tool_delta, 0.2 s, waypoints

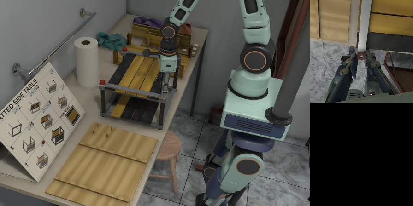R 91 838 1115, 0 100 0, -10 0 99, 23. Camera 1049, 4 63 78, 100 -7 0

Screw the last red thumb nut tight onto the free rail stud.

R499499500500500544497
